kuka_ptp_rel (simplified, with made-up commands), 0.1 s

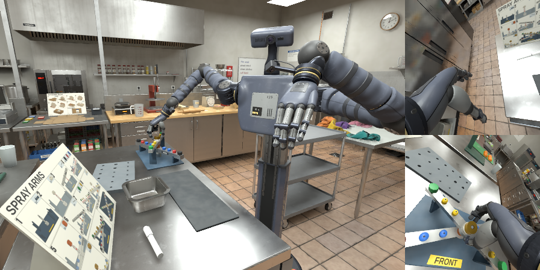R joints 54 130 -93 122 55 -24 59, 237 -603 1037, -1 1 -100, 80 -60 -2, 40, tips 15 19 125, 24 74 125, 6 74 125, -10 41 65, -21 39 59. L joints 81 49 -53 107 63 -97 47, 562 237 1249, 0 0 -100, -100 0 0, 96, tips 15 12 123, 21 -106 124, 4 -106 125, -13 -107 122, -28 -104 102. Torso joints 807. Base. Camera 1100 383 1392, -77 -58 -26, -60 80 1

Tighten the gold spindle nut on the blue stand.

R: PTP_REL {A1 -2.86, A2 0.27, A3 0.72, A4 -0.46, A5 2.98, A6 3.52, A7 -3.74}
R: GRIP(40.2)
L: PTP_REL {A1 0.12, A2 0.06, A3 0.08, A4 0.10, A5 0.12, A6 -0.13, A7 0.04}
SET_torso({t1 -0.9})
